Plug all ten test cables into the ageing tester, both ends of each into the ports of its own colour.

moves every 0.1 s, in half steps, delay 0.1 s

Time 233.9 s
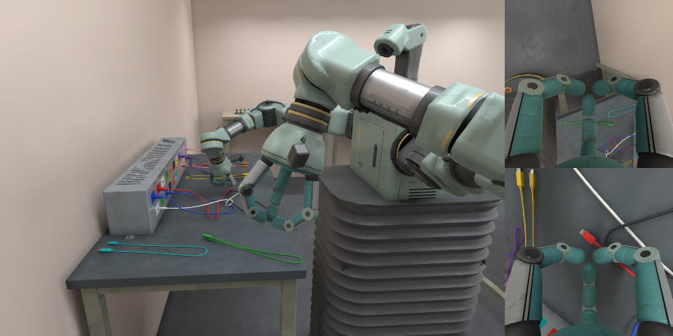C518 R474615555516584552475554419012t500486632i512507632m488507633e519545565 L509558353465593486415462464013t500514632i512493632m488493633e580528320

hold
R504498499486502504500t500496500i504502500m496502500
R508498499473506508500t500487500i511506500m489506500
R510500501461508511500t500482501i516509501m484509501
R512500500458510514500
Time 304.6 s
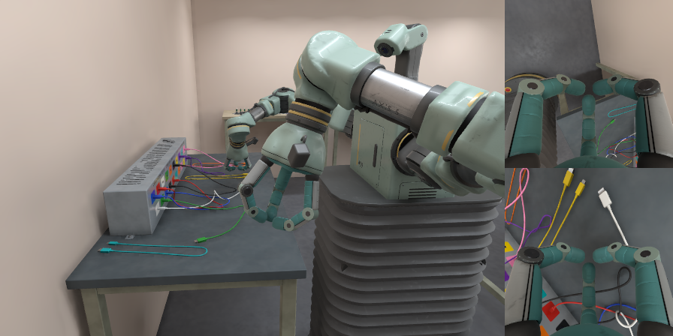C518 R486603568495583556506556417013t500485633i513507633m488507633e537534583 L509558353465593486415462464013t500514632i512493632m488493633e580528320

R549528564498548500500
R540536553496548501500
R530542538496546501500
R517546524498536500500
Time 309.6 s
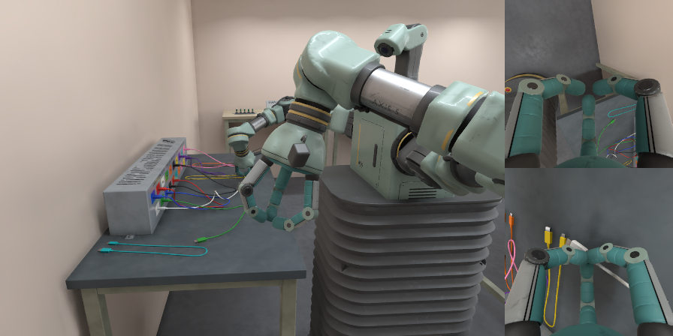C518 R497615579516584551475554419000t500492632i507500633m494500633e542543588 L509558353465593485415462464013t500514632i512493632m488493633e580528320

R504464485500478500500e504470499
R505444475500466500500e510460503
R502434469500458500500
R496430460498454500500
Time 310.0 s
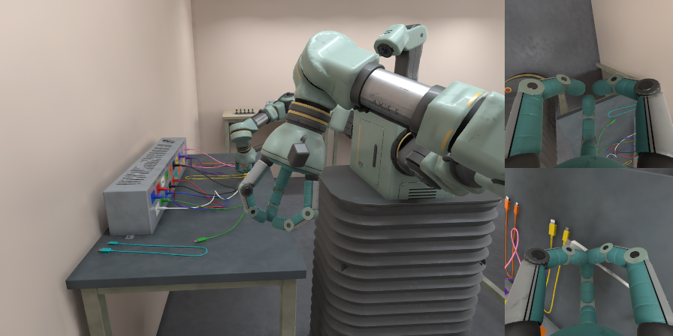C518 R497609576509584553486554417000t500492632i507500633m494500633e543540588 L509558353465593485415462464013t500514632i512493632m488493633e580528320

R489430451498452500500
R480434440498452500500
R471442433500452498500
R464452428500452498500
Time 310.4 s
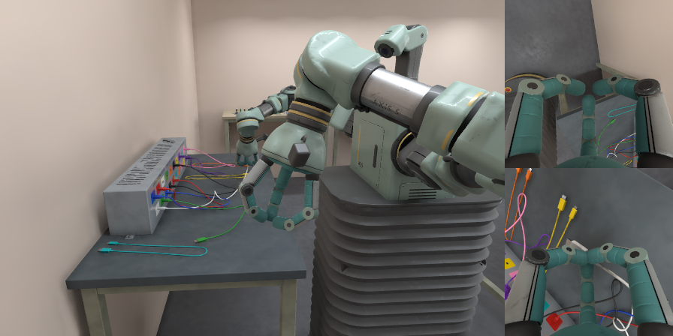C518 R494598568494585552510553416000t500492632i507500633m494500633e544533588 L509558353465593485415462464013t500514632i512493632m488493633e580528320

R458460427500452498500
R455470425498452500500
R451476426498450500500
R449484426498450500500
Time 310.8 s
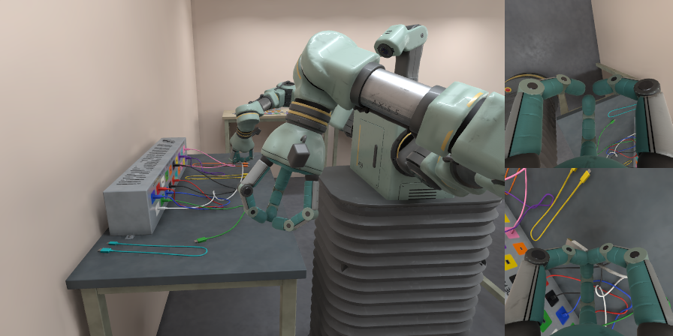C518 R485591553478585548537552423000t500492632i507500633m494500633e538527582 L509558353465593485415462464013t500514632i512493632m488493633e580528320

R447488427498452500500
R447490427498452500500
R445490427498452500500
R446490429500452498500
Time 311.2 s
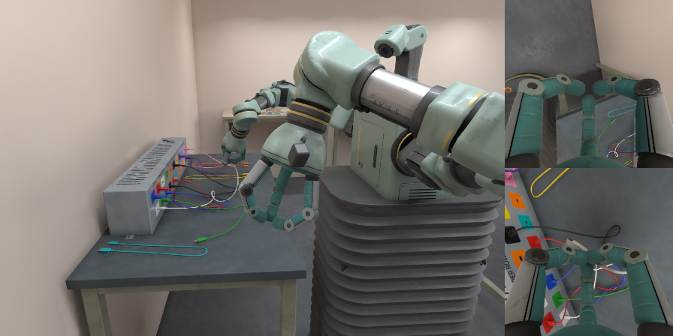C518 R476590542467586540555552434000t500492632i507500633m494500633e533527577 L509558353465593485415462464013t500514632i512493632m488493633e580528320

R444494431500452498500
R442494431500450500500
R438498434498450500500
R437502438498452500500
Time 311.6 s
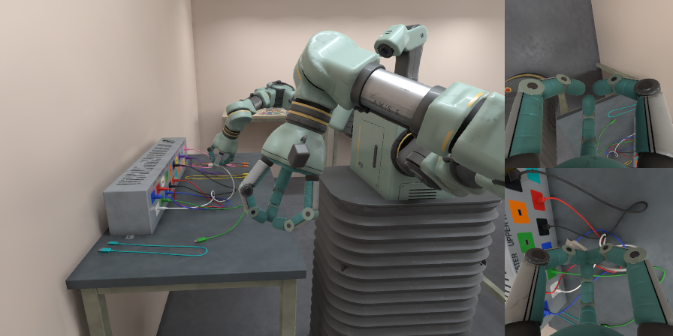C518 R466589529458586529572551453000t500492632i507500633m494500633e528527572 L509558353465593486415462464013t500514632i512493632m488493633e580528320

R431506443498452500500
R429514451498452500500
R426520462498450500500e477524477
R426526476500452500500e482530484
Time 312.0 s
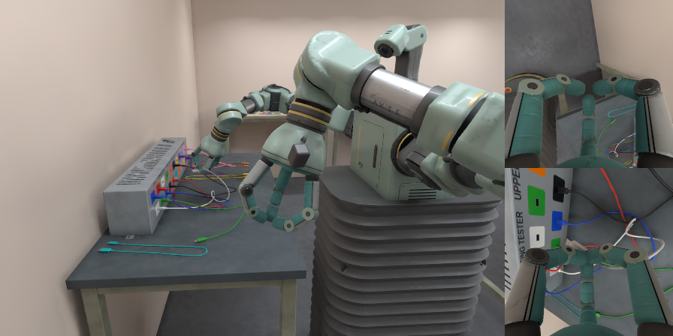C518 R453591519452586516583550475000t500492632i507500633m494500633e523530567 L509558353465593486415462464013t500514632i512493632m488493633e580528320

R430528488500454500500
R432528493500464500500
R435526497498476500500
R445516496
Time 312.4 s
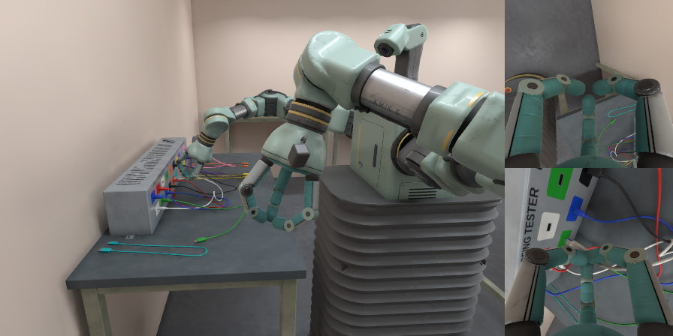C518 R439597516451587503587549498000t500492632i507500633m494500633e519536563 L509558353465593485415462464013t500514632i512493632m488493633e580528320

R457506496
R478500499t500517486i475489475m525489475
R490498501t500513489i479491481m521491481
R500498502500500502500t500510493i483494487m517493487
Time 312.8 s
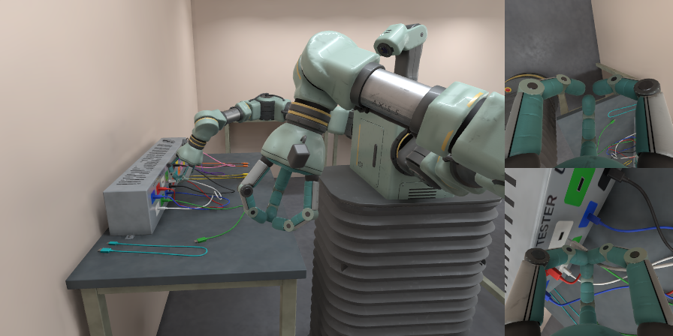C518 R433598515450587501587550499000t500492632i507500633m494500633e517538560 L509558353465593486415462464013t500514632i512493632m488493633e580528320

Rt500508494i485495489m515494489
hold
Rt500509493m516494488
R500498502
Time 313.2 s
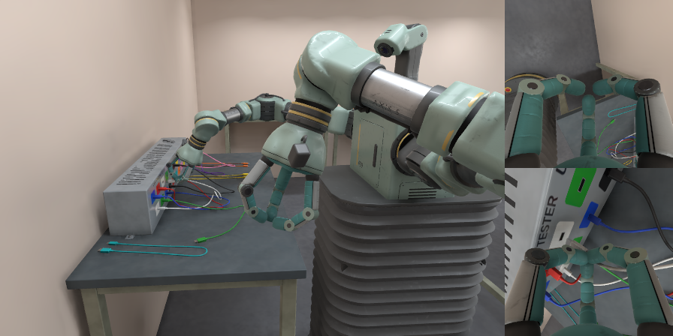C518 R433598515450586501586550500000t500491633i507501634m494501634e517538560 L509558353465593486415462464013t500514632i512493632m488493633e580528320

R498496502
R494496503i484494488
R492496503
R492496503
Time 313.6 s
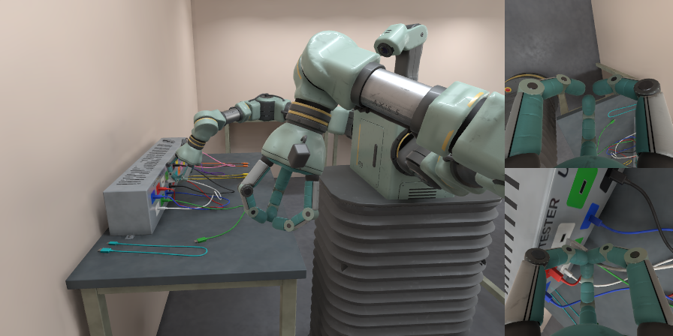C518 R432598515450586501586550499000t500491633i507501634m494501634e517539559 L509558353465593486415462464013t500514632i512493632m488493633e580528320

R492496503
R494498503
R496500499
R497504496
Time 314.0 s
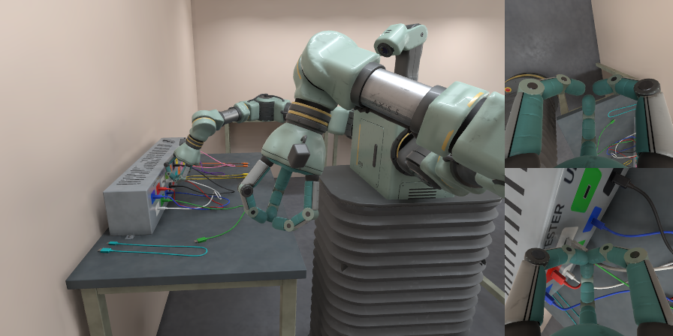C518 R431598516450586501586550499000t500491633i507501634m494501634e516539558 L509558353465593486415462464013t500514632i512493632m488493633e580528320

R497506494
R497504496t500510492i483493486m517493486
R496502499
R494498501t500512491i481492484m519492483
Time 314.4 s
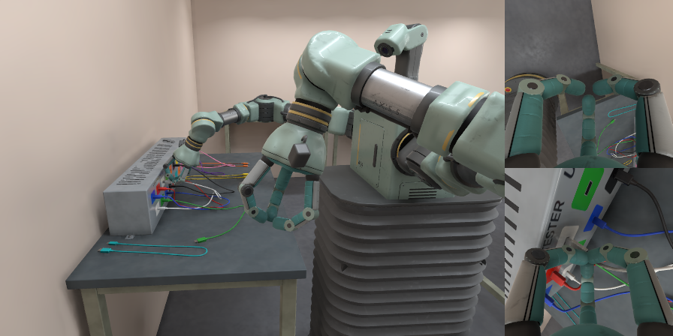C518 R430599515450586501586550499000t500492633i507501634m494501634e515540557 L509558353465593486415462464013t500514632i512493632m488493633e580528320

R492496501t500513489i479491481m521490480
R490494501t500515487i477489477m523489477
R488494502t500517486i475488475m525488474
R486494502500500502500t500518484i473487472m527487471
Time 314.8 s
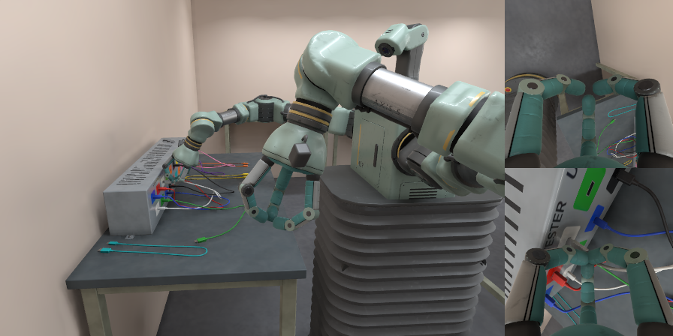C518 R430599515450587501587550499000t500492632i507501634m494501634e515540556 L509558353465593486415462464013t500514632i512493632m488493633e580528320

R480496503501500508500
R478498501500500512500m527486471
R474496502500500516500
R476498501498500514500
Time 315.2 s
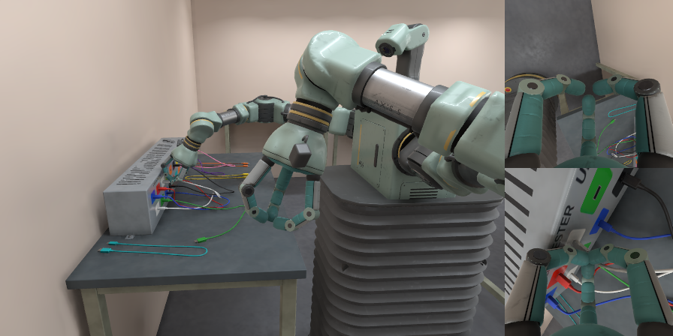C518 R428598514446584501584554499000t500494632i507503634m494503634e515541556 L509558353465593486415462464013t500514632i512493632m488493633e580528320

R470492502500500512500t500517484
R468494502499500510500
R468496504
R475498506
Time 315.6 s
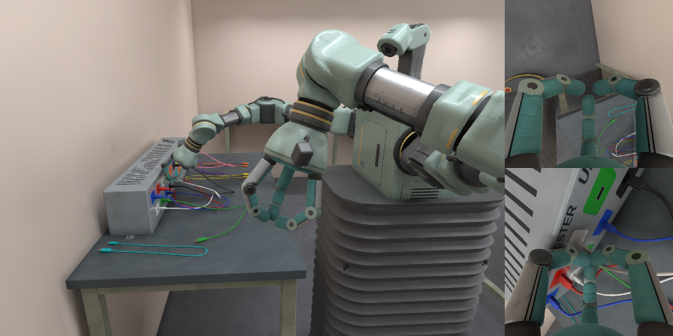C518 R427598514443582501582557499000t500496632i506506633m495506633e515542557 L510558353465593486415462464013t500514632i512493632m488493633e580528320

R483498506
R491498505
R499500504
R503500504
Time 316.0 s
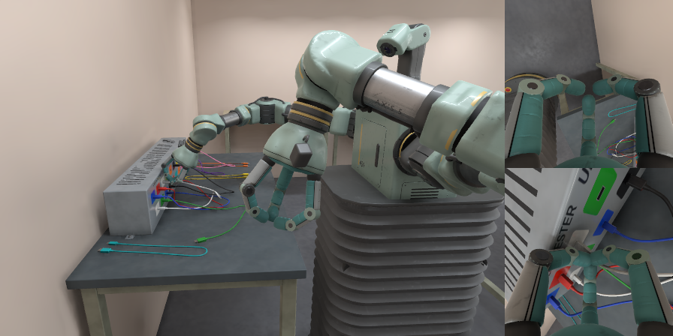C518 R427598514442581501581558499000t500495632i506505633m495505633e515542558 L509558353465593486415462464013t500514632i512493632m488493633e580528320

hold
hold
hold
R501498504
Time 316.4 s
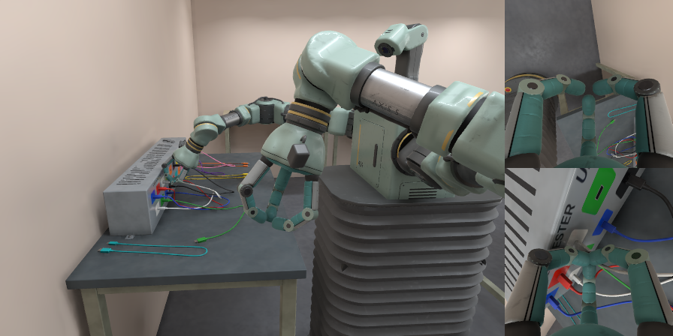C518 R427598514441581501581559499000t500495632i506504633m495503633e516542559 L509558353465593486415462464013t500514632i512493632m488493633e580528320

R505500503t500511489i479488480m520488480
R509500505t500500496i494497492m505497492
R513500504t500491500i506505499m493505499
R515498504t500490501i509507500m491507500
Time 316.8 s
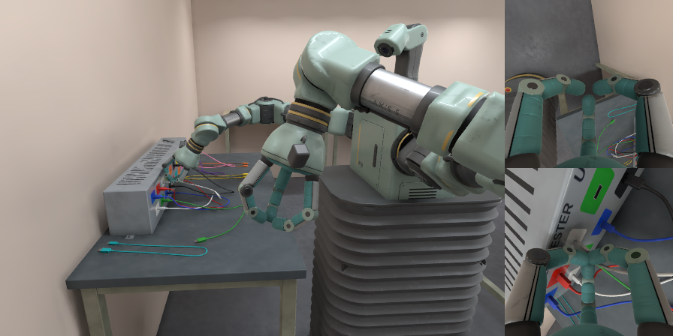C518 R428599514441581501581559499000t500491631i507502632m493502632e516542559 L509558353465593486415462464013t500514632i512493632m488493633e580528320

R519496503t500492502i509508501m490508501
R519488503i508506501m494504501
R518480501i502502500m498501500
R528466498i500499500
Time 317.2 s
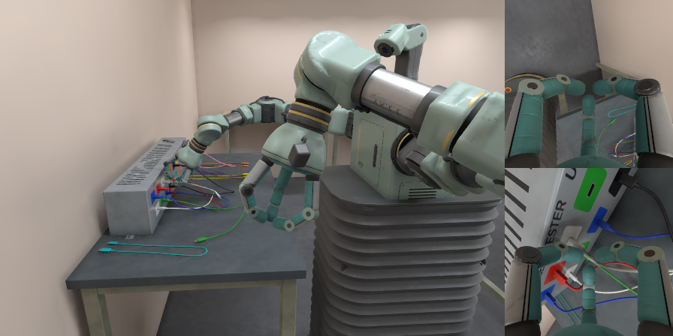C518 R431598515441581501581559499020t500483633i516510632m485509632e517541561 L509558353465593486415462464013t500514632i512493632m488493633e580528320

R539456491
R558454464500496500500i499499500
R569462432500490498500t500503499i497499500m503498500e501462490
R576476405500484498500t500505497i494497497m506497497e490470475
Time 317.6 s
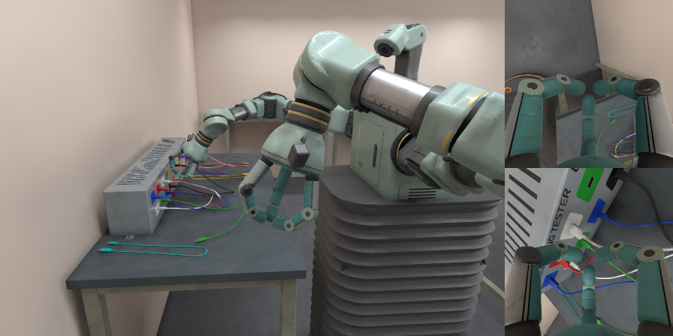C518 R439591510441581500581559501018t500483633i515508632m485509632e520535563 L509558353465593485415462464013t500514632i512493632m488493633e580528320

R575488389499480496500t500502500i498499500m502499500
R575500383501478496500t500505497i493496495m507496495
R572500381499476496500t500498501i501501501m499500501
R572502381499476496500t500499501i501501502m498501502
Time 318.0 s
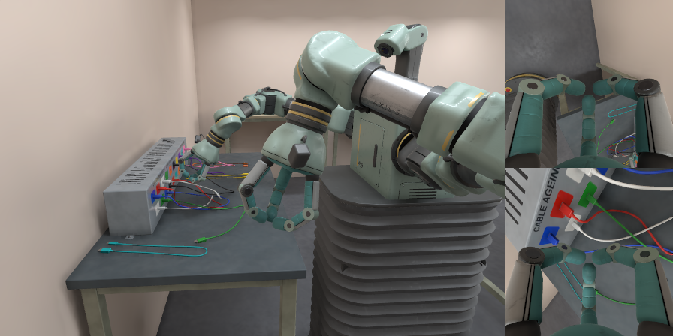C518 R450590492443582494581558509007t500488631i510506630m490506630e517532559 L509558353465593486415462464013t500514632i512493632m488493633e580528320

R570502381499476496500
R570508381499476496500
R569518385500476498500
R563544398500476498500
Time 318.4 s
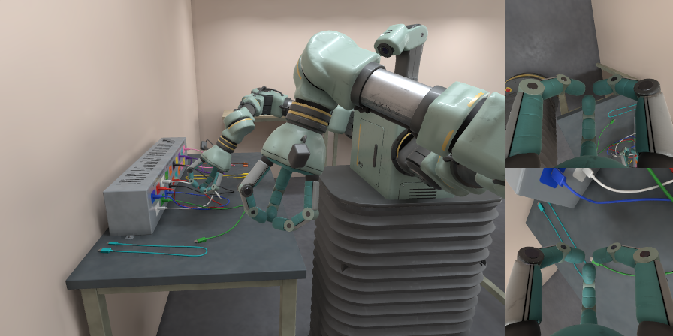C518 R462591471446583486580556521013t500486632i512507633m487507633e513531548 L509558353465593486415462464013t500514632i512493632m488493633e580528320

R553572416502476498500e473542439
R537592444501476496500e480556460
R520598471499478496500
R509586491500482498500
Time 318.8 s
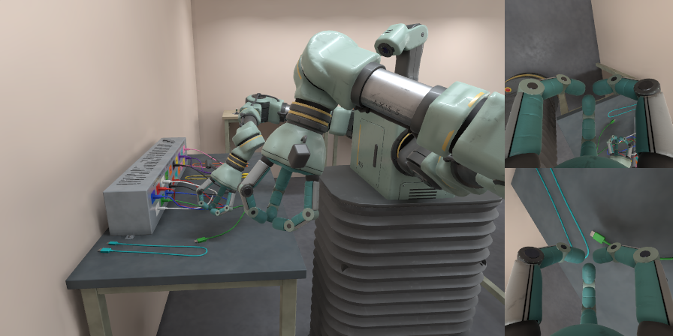C518 R470606456450584479577554534013t500486632i512507633m487507633e508540537 L509558353465593486415462464013t500514632i512493632m488493633e580528320

R504570499500486498500
R502540502
hold
hold
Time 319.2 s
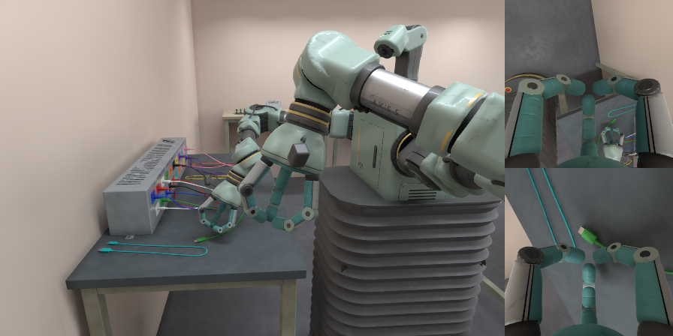C518 R471615456452585476575553539013t500486632i512507633m487507633e507546538 L509558353465593486415462464013t500514632i512493632m488493633e580528320

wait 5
R503498504
hold
hold
R490508503500496500500
R480520505500494500500
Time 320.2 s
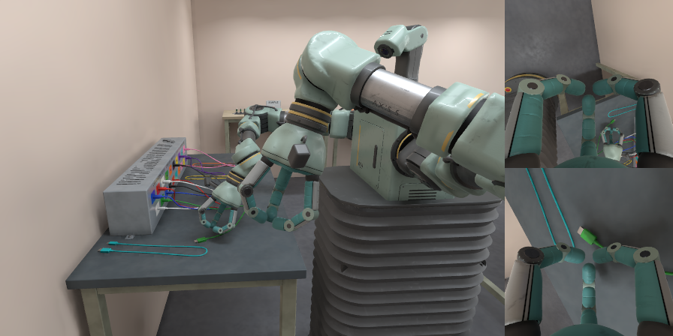C518 R471615456452585476575553539013t500486632i512507633m487507633e507547538 L509558353465593486415462464013t500514632i512493632m488493633e580528320

R475532506500492500500
R478536505498492500500
R488534504
R496526503t500504500i496497500m504498500
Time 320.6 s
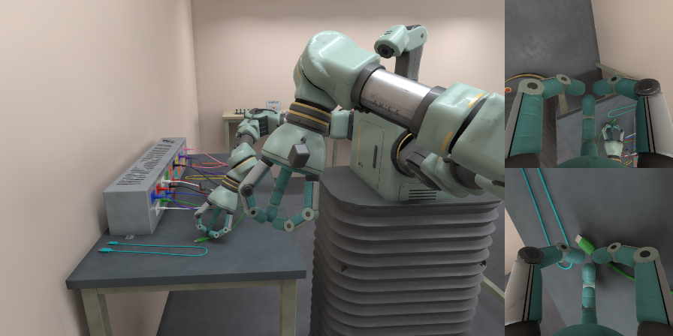C518 R467620456454585474574553542013t500486632i512507633m487507633e507550538 L509558353465593486415462464013t500514632i512493632m488493633e580528320

R502516502500498502500t500505500m504497500
R504510501t500505500i495497500m505497500
Rt500505500i495498500m505498500
R505506503t500504500i495498500m505498500
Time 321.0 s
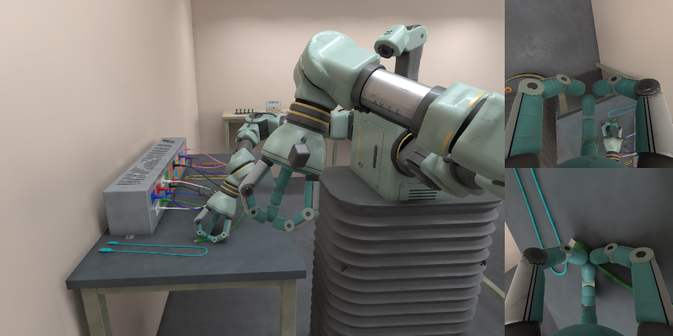C518 R466624457453584473573554543004t500490632i509504633m490505633e508553539 L509558353465593486415462464013t500514632i512493632m488493633e580528320

Rt500499500i495498500m505498500
R505508505i495497499m505497499
Ri494497499m506498499
Ri494498499m505500499
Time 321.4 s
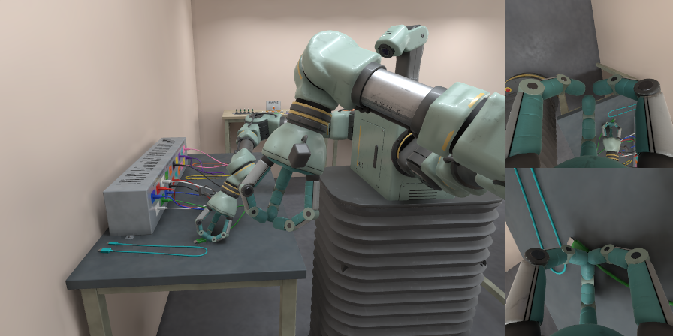C518 R467624457453584473572554543000t500490633i506502634m492502634e508554539 L509558353465593486415462464013t500514632i512493632m488493633e580528320

R500506502t500508495i488496490m512496491
Rt500516489i480491480m521492481
R500502502t500520484i474488470m526488471
R500498502t500519484i474488471
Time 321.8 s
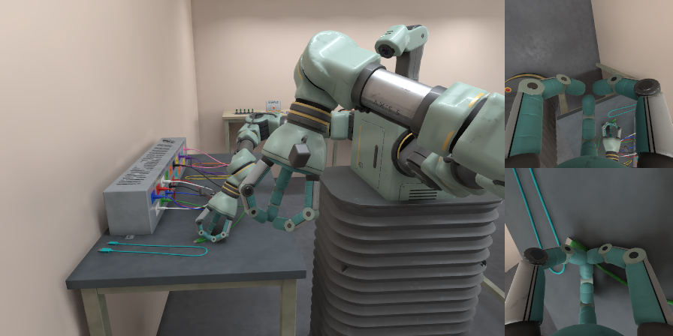C518 R467624457453584473573554543000t500491632i506500634m493500633e508554539 L509558353465593486415462464013t500514632i512493632m488493633e580528320

R500496502t500519484m526489473
Ri474488472
R502494502
R502492502
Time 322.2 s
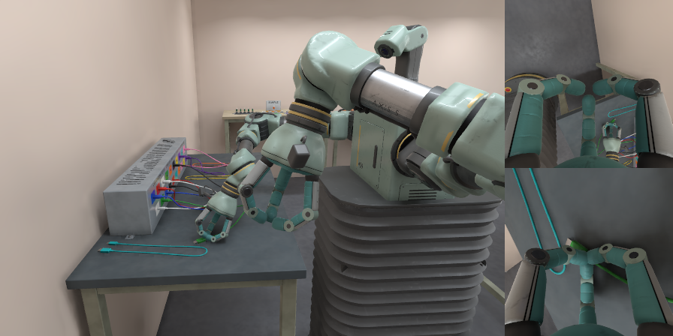C518 R467624457454584473573554543000t500492632i506501633m493501633e508553539 L509558353465593486415462464013t500514632i512493632m488493633e580528320

R502490502
R502488502
R502482502
R502474502
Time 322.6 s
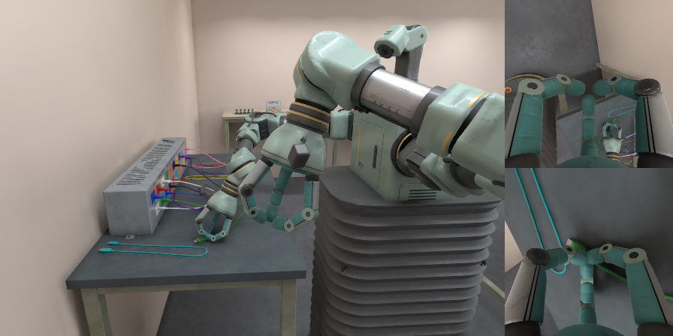C518 R467623457453584473573554543000t500492632i506501633m493501633e508553539 L509558353465593486415462464013t500514632i512493632m488493633e580528320

R502466502e498474500
R502464502
R502466502
R502474502
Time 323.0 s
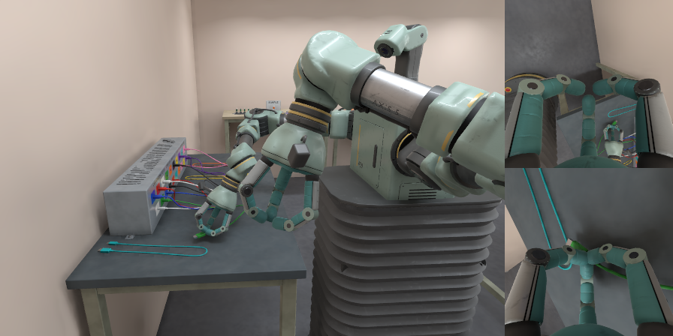C518 R467617457453584473573554543000t500492632i506501633m493501633e508548540 L509558353465593486415462464013t500514632i512493632m488493633e580528320

hold
hold
hold
hold
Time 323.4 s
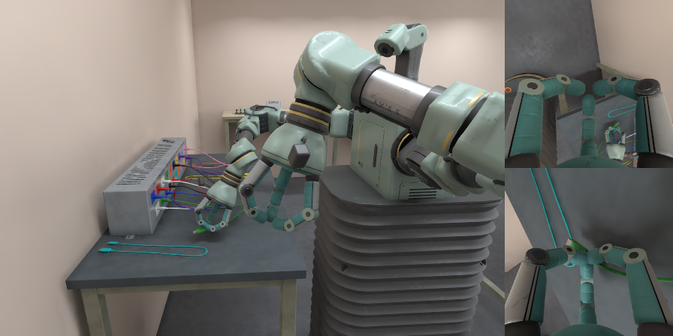C518 R467615457453584473573554543000t500492632i506501633m493501633e508547540 L509558353465593486415462464013t500514632i512493632m488493633e580528320

R505476507500504500500
R508452515500508500500
R512420529498514500500
R512402543498518500500
R509394561498520502500
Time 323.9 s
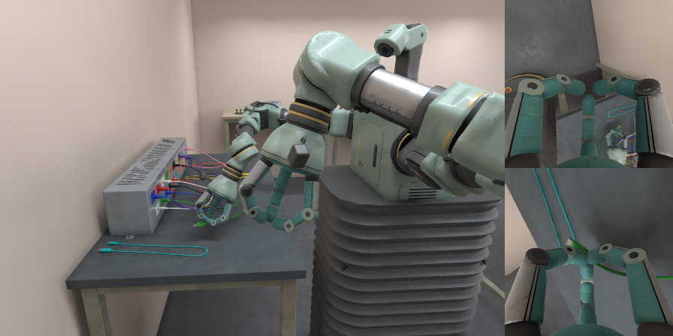C518 R468609459452584475574554540000t500492632i506501633m493501633e509543541 L509558353465593486415462464013t500514632i512493632m488493633e580528320

R505400578498520502500
R497414597498520502500e540446569
R491430612498520500500e547458580
R485448623500520500500
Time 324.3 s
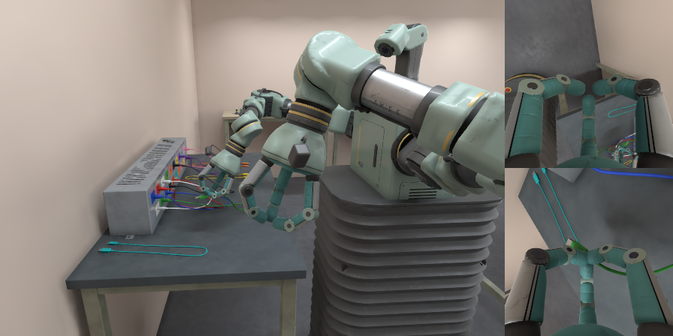C518 R468591473448583480578555529000t500492632i506501633m493501633e516530555 L509558353465593486415462464013t500514632i512493632m488493633e580528320

R481464628500520500500
R478476630500520500500
R474482631498520502500
R472486631498520502500
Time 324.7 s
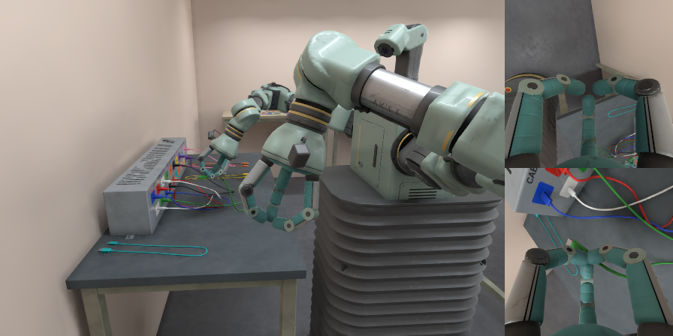C518 R464585495446583486581555519000t500492632i506501633m493501633e526529569 L509558353465593486415462464013t500514632i512493632m488493633e580528320

R469490629500520502500
R463496628500520502500e546512552
R455504623500520502500e536514539
R440520609500520502500e517520522
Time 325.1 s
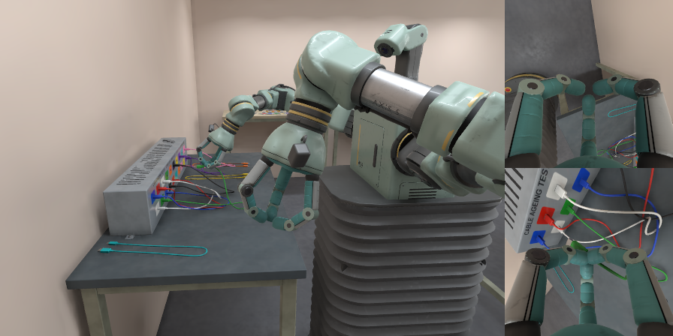C518 R458584517444582492582557509000t500492632i506501633m493501633e534531580 L509558353465593486415462464013t500514632i512493632m488493633e580528320

R426536591500520502500e494532503
R417554560500520502500e471534480
R414560534500518502500e454536462
R421554513500514502500e451532454
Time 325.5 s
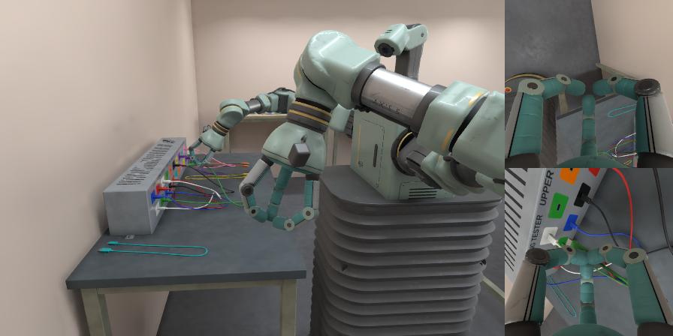C518 R446590532443582498582557499000t500492632i506501633m493501633e531537578 L509558353465593485415462464013t500514632i512493632m488493633e580528320

R432542505e455528456
R448524501
R462510501
R478500501
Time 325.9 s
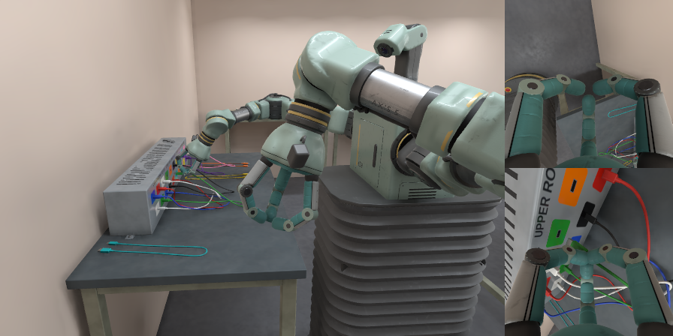C518 R435598534443582501582557496000t500492632i506501633m493501633e526540573 L509558353465593485415462464013t500514632i512493632m488493633e580528320

hold
R500498500
hold
hold
hold
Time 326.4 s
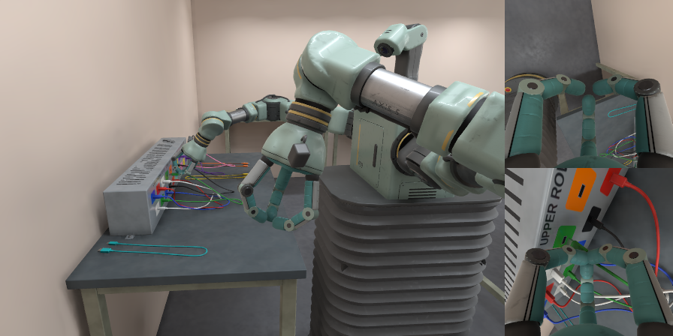C518 R432598533442582501582558496000t500492632i506501633m493501633e524541571 L509558353465593486415462464013t500514632i512493632m488493633e580528320

hold
R504498499
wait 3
R498498500
R494498499
R492498497
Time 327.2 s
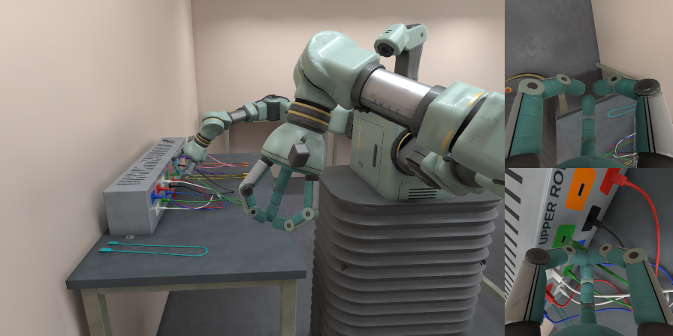C518 R431598533442582501582558496000t500492632i506501633m493501633e524541571 L509558353465593485415462464013t500514632i512493632m488493633e580528320

R492498497
R494500497
R495502497
R495504495
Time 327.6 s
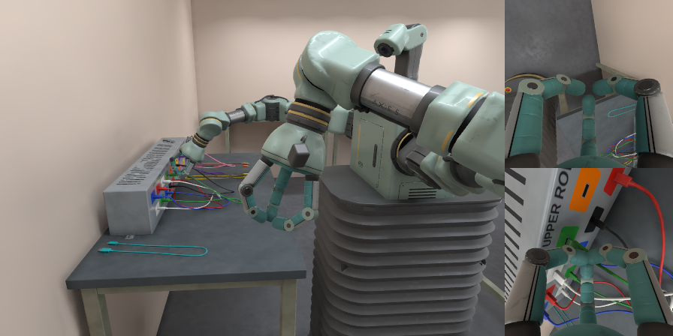C518 R430598533442582501582558496000t500492632i506501633m493501633e523541569 L509558353465593486415462464013t500514632i512493632m488493633e580528320

R497504494
R495502497
R496500499
R494498501
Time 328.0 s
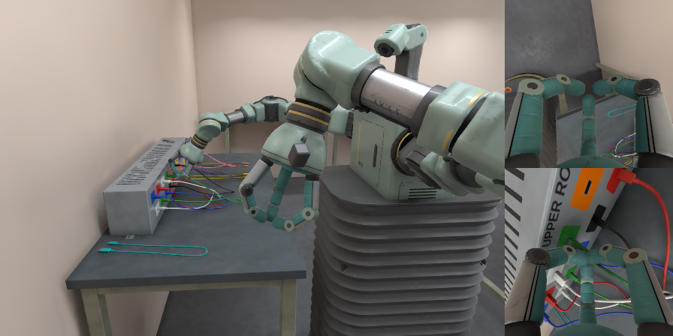C518 R429599532442582501582558496000t500492632i506501633m493501633e522542568 L509558353465593486415462464013t500514632i512493632m488493633e580528320

R492496503
R490494503
R488492504
R484494502498500502500
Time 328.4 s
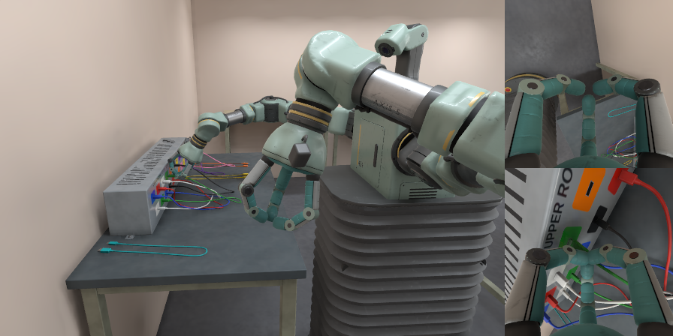C518 R428599532443582501582557496000t500493632i506501633m493501633e522542568 L509558353465593486415462464013t500514632i512493632m488493633e580528320

R480494501
R476496501m526487473
R474496500500500502500
R472494500
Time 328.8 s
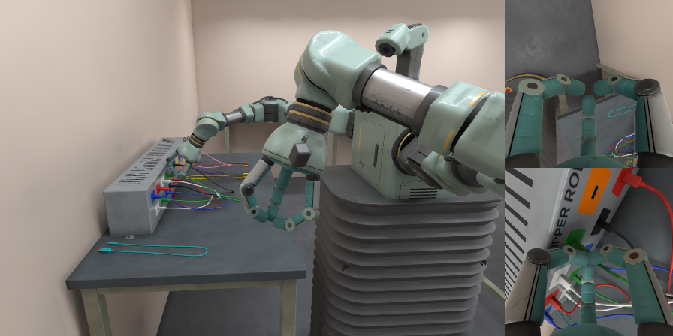C518 R427599532442582501582558495000t500493632i506502633m493502633e521542567 L509558353465593486415462464013t500514632i512493632m488493633e580528320

R468492500m526486473
R468496502501500504500
R470498504
R480500505
